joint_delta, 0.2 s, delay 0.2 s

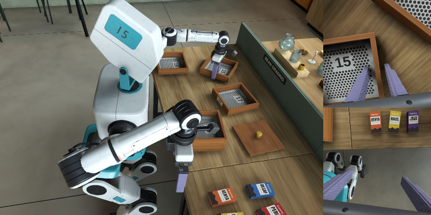R joints 24 134 11 111 -37 105 -157, 249 -363 282, 0 0 -100, 0 -100 0, 128. L joints 103 52 -106 58 100 -90 -25, 549 472 27, -1 0 -100, -50 -87 0, 40. Torso joints 217. Base. Camera 158 -830 1029, 4 71 -70, 100 -2 4

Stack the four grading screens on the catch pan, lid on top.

L500500500500500500500460 B500500500
